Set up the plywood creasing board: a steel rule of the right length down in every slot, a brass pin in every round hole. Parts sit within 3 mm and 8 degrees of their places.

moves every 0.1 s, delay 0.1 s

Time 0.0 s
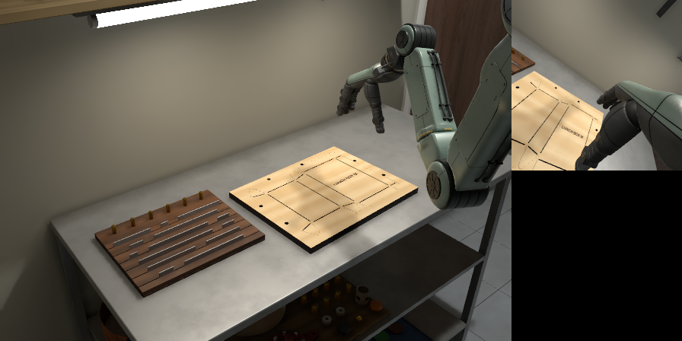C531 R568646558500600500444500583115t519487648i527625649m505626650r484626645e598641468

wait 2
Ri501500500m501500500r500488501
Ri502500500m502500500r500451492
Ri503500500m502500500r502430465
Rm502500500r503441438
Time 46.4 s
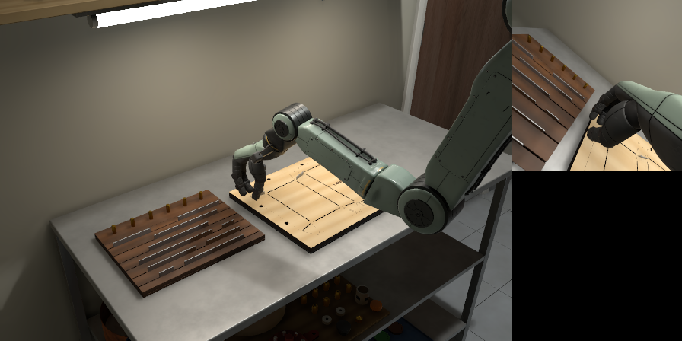C531 R492683526500600500436500577016t520539649i531573650m508574650r486548580e580642452

R475504468500503500500
R480507475499502500500
R487511484
R494513493
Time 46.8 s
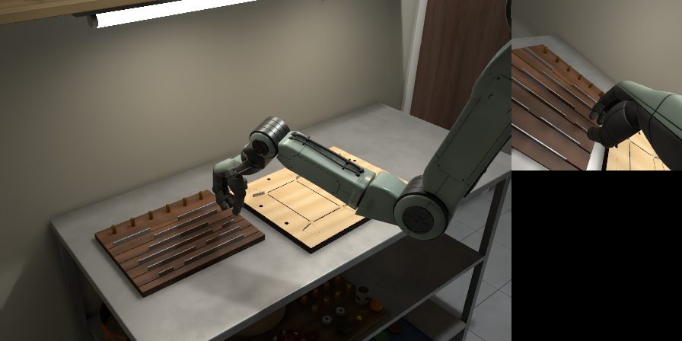C531 R483686515500600500439500579016t520539649i531573650m508574650r486548580e577642449

R498509498
hold
hold
hold
hold
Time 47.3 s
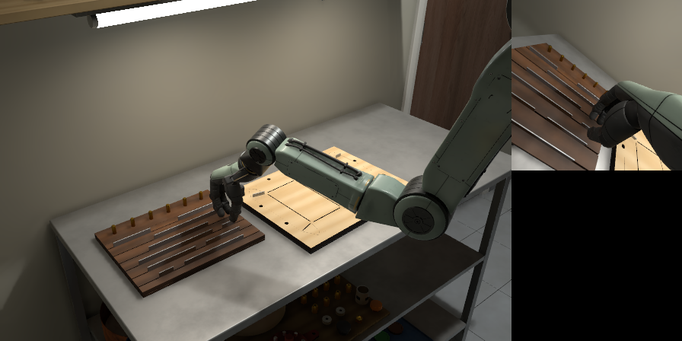C531 R482689515500600500439500579016t520539649i531573650m508574650r486548580e577642449

R500505500t500504500i500496500m500497500
R500511500t500506500i500495500m500495500
R500512499i500494500
R500510499t500505500i500494500m500495500
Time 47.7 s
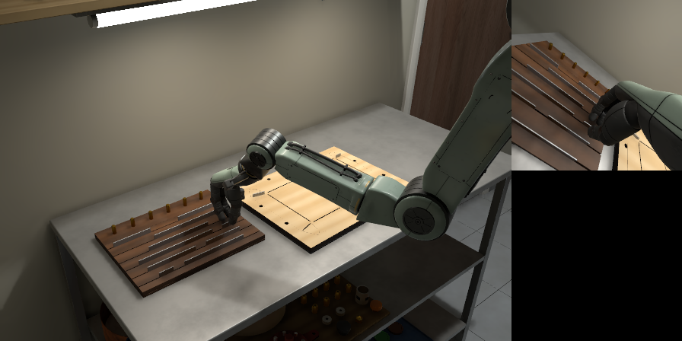C531 R482692515500600499439500579006t520544649i531569650m508569650r486548580e578642449

R500506500t500505500i500494500m500495500
Rt500505500i500495500m500495500
Rt500501499i500498499m500495500
Rt500505498i499497498m500500499r500500499
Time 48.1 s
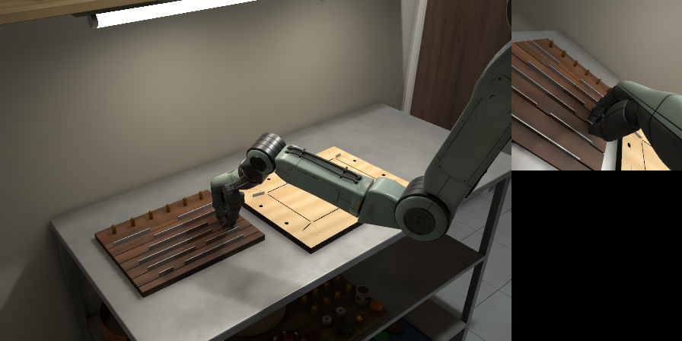C531 R482694514500600500439500579000t520546650i531564651m508564650r486548580e578642449

R500502500t500509497i499495498m500499498r500500497
Rt501513496i498494498m500498498r500500496
Rt501511496
Rr500500497
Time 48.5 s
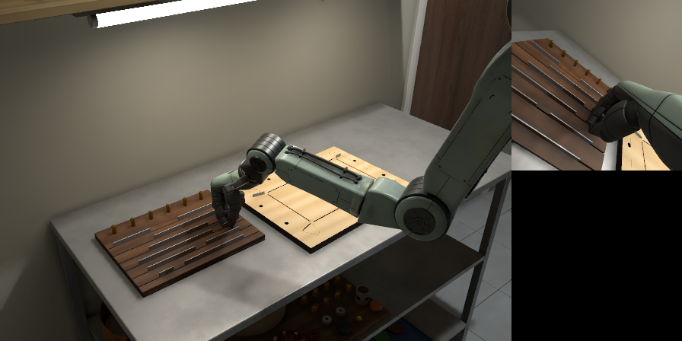C531 R482694514500600500439500579000t520548649i531564650m509565649r486549576e578642449

R500500500t501510497r500500497
R501492500r500500497
R502483501r500501497
R508476503501501499500r500501497
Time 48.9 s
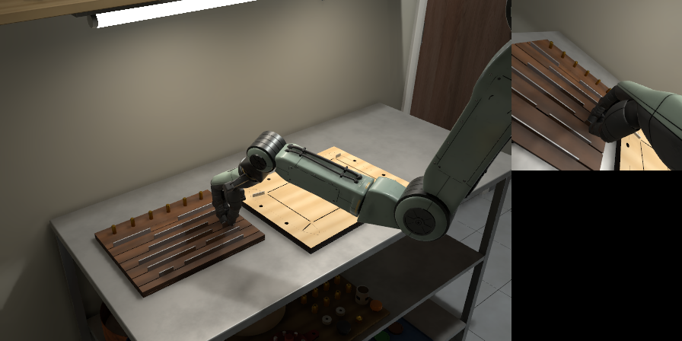C531 R482690515500600500439500579000t519548649i530564650m509565649r486549573e578642449

R518473505501502499500
R533479510502502498500m499496498r500501497
R546488514502503497500
R555495517502504496500
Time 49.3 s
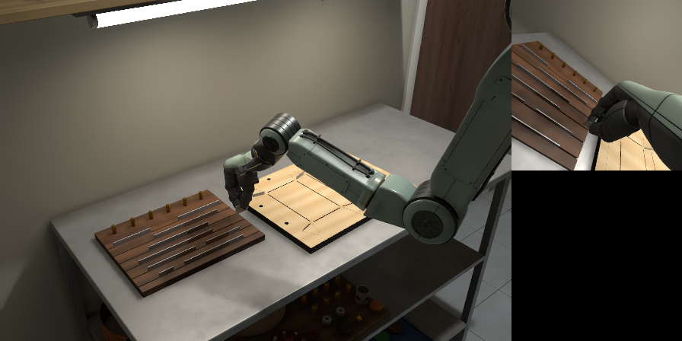C531 R496681518502600503442499581000t519548649i530564650m508565649r486550569e584644447

R561499519502505495500i499494498r500501498
R562501519503505495500
R562501519503504495500
R563501519503504495500
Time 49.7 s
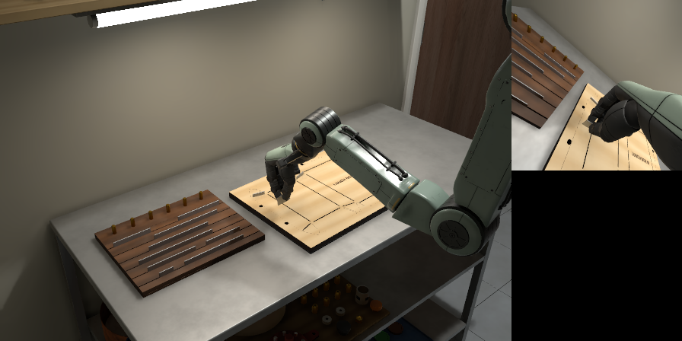C531 R523681526509599506447500585000t519548649i531564650m508565649r486551567e596646440

R562500519502505495500
R557500518502505495500
R551501517502504495500
R543505514502503496500
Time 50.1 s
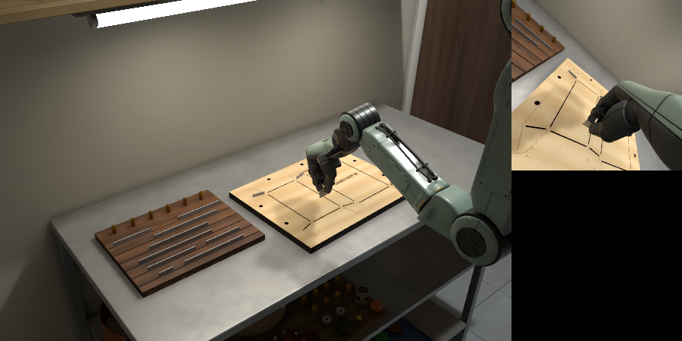C531 R549681533515599507453500588000t519548649i531564650m508565649r486551567e603647434

R534508511502503496500
R521512506
R510514503
R504510501
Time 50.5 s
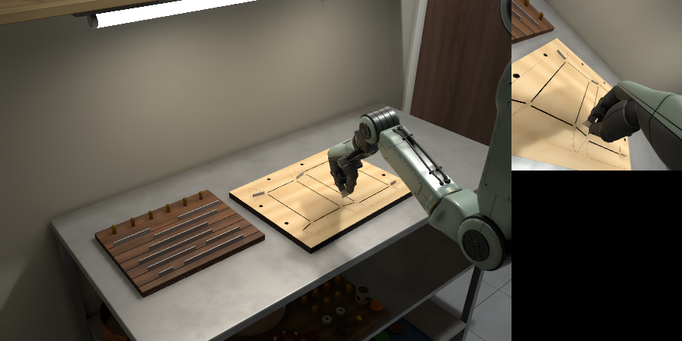C531 R560686536518598508455501589000t519548649i531564650m508565649r486551567e604647431

hold
hold
R500500500
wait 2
R500503500497502498500
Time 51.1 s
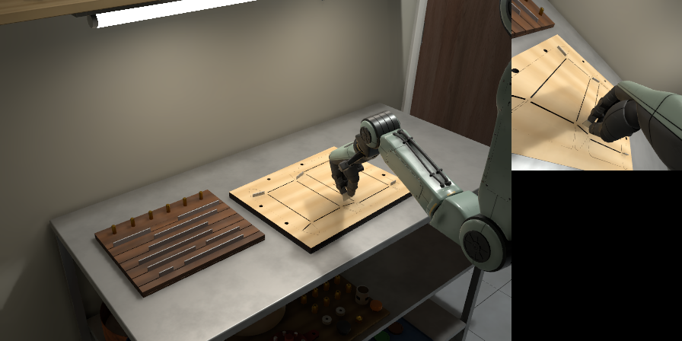C531 R560687537519598509455501589000t519548649i531564650m508565649r486551567e604647431

R500505500494503496500
R499506501493504496500
R500506501493504496500
R500505501
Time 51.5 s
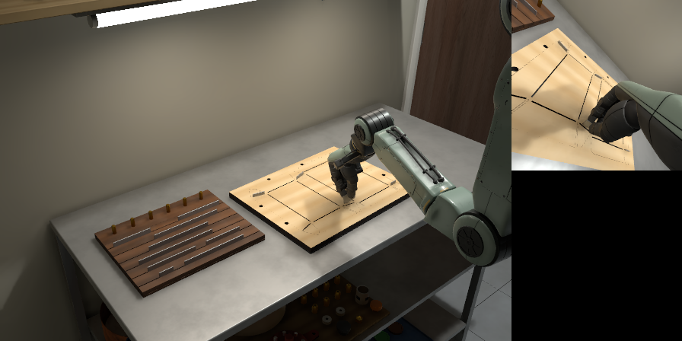C531 R560689536523597499460510591000t519548649i531564650m508565649r486551567e601647437

R500503501
R499502501
R499501501
R499501502
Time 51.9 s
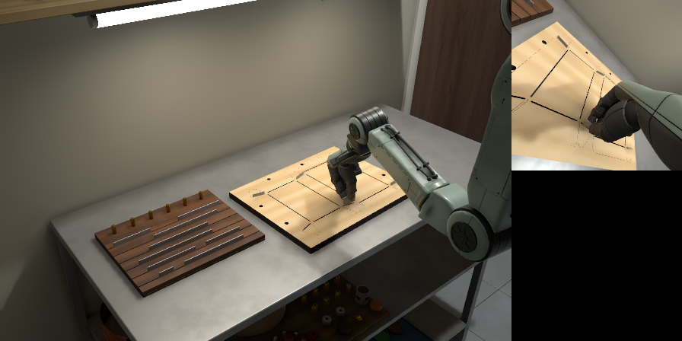C531 R560690537525597497461513591000t519548649i531563650m508565649r486551567e601647438

R499501502
R498501502
R499501501
R500502497503499502500
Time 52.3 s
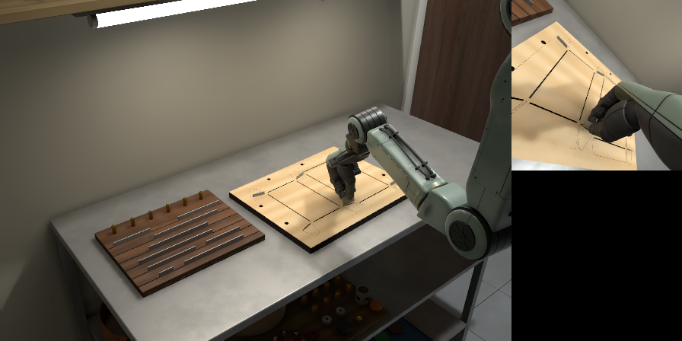C531 R559690538525597497461513591000t519548649i531563650m508566649r486551567e600646439

R501502493506498504500
R503502494506498509500
R506503497503499514500
R507503500499500514500
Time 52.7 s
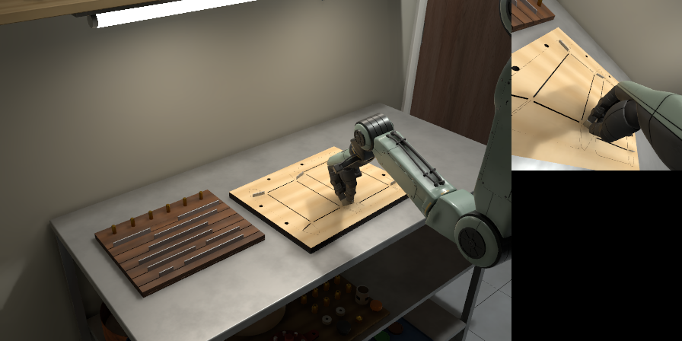C531 R560691536515599504458503591000t519548649i531564650m508565649r486551567e605647430

R505503502497500511500
R503503502497500506500
hold
hold
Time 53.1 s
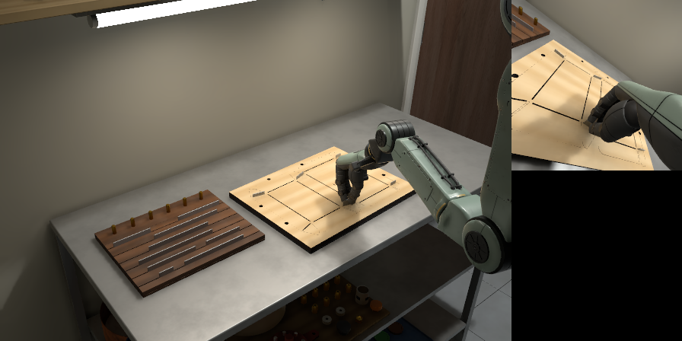C531 R561693536501600501458500591000t519548649i531564650m508565649r486551567e605647429

hold
R500502500500500501500t501505498i499497499m500498499
R501503501t501500500i500499500m500499500
R501502501499500501500t500499500i500501500m500501500
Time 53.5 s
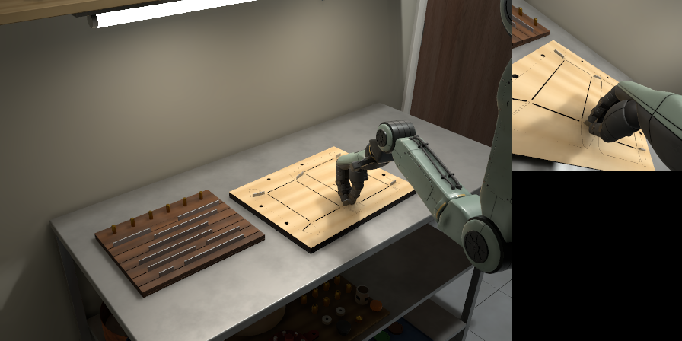C531 R561693536501600501458500591000t519547649i531564650m508565649r486551567e605647429

R500501500
Rt500499500i500501500m500502500
Ri500502500m500502500
Rt500495500i500506500m500505500r500500501
Rt500491499i500511499m500507500r500498506
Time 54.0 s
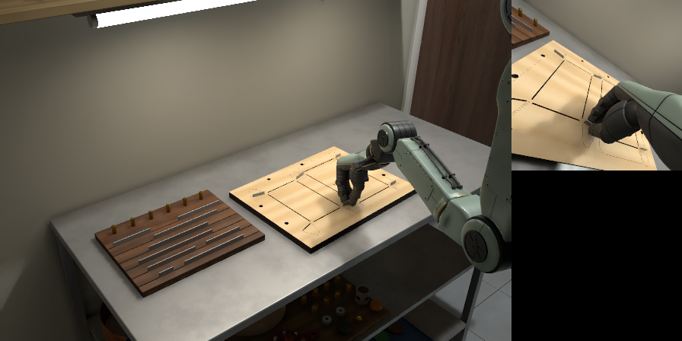C531 R561693536500600500458500591002t519546649i531566650m508567649r486551567e605647429

Rt500490499i500511499
Rt500492500r500499506
R500499500i500500501r500499507
R500492500i500497501r500499506
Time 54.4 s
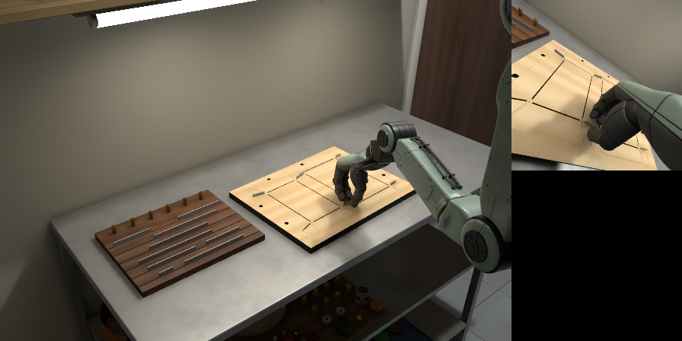C531 R561693536500600500458500591020t519536648i531577649m508574649r486549574e605647429

R499485499t500501500
R492480495t500503501
R483479490500499500500t500504501r500500501
R471485483500498500500t500503500
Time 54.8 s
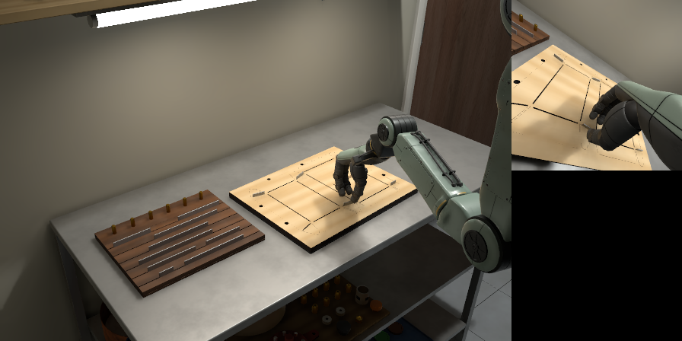C531 R559687535500600500458500591018t519537649i531574650m508574649r486548579e605647430

R462493477500497500500
R454498472500497500500
R450500469500497500500
R448500468499497501500
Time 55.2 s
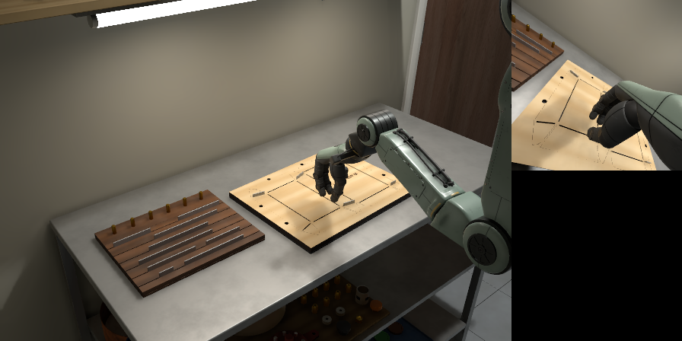C531 R541683524501600501454500589016t519539649i531574650m508574649r486548580e606647430

R448500468499497501500
R448500468499497501500
R447500468499497501500
R448500468499496501500
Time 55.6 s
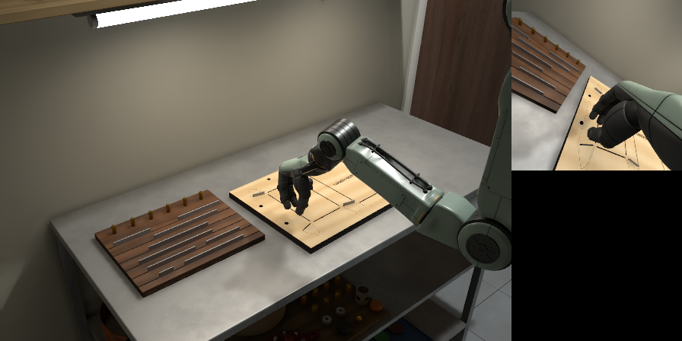C531 R517684510501600501451500587016t519539649i531574650m508574649r486548580e601647435

R448500468499496501500
R448500468499497501500
R447500469500497501500
R447500469500497500500
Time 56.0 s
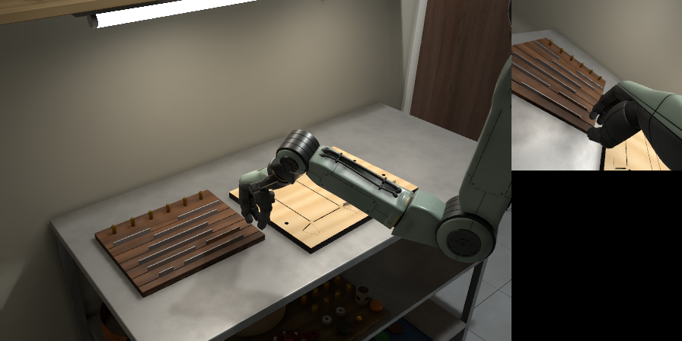C531 R494684497500600501447500585016t519539649i531574650m508574649r486548580e588645440

R448500468499497500500
R449499468499496501500
R450499469499496501500
R454499472500497501500
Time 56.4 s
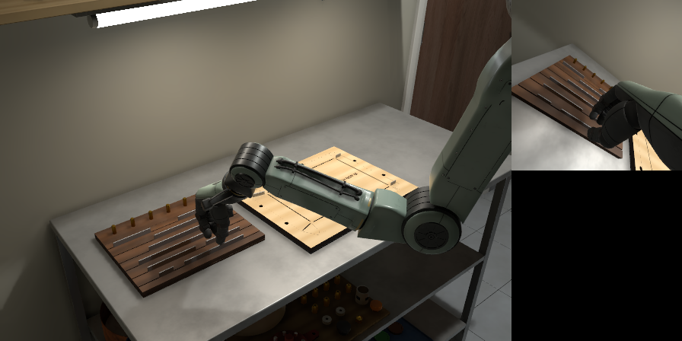C531 R470684483501600501442500582016t519539649i531574650m508574649r486548580e571641441

R459500475500498501500
R466504479499498501500
R474507485499498501500
R484510491
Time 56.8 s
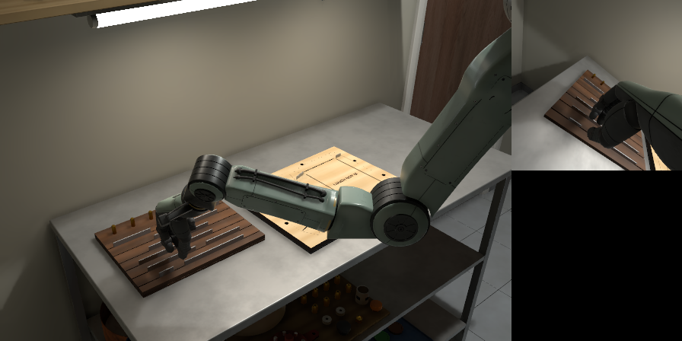C531 R453685473501600500440500580016t519539649i531574650m508574649r486548580e558636439

R493512496
R498509499
hold
hold
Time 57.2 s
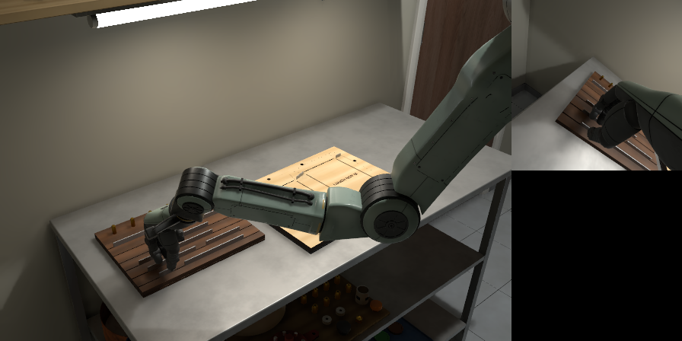C531 R449689471500600500439500580016t519539649i531574650m508574649r486548580e557635439

hold
hold
R501505500t500503500i500496499m500498500
R501510500t500504500i500494499m500496500
R500512500t500504500i500495500
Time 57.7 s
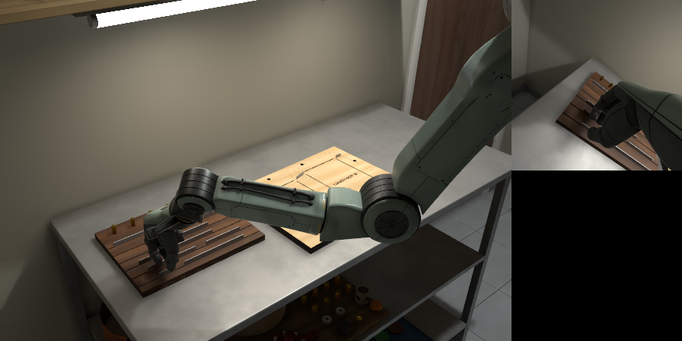C531 R450690471500600500439500580013t519540649i531572650m508573649r486548580e557635439

R499511500t500504500i500496500m500496500
R500506500t500504500i500496500m500496500
Rt500504500i500495500m500497501
R500502500500499500500t500504500i500496500m500496501
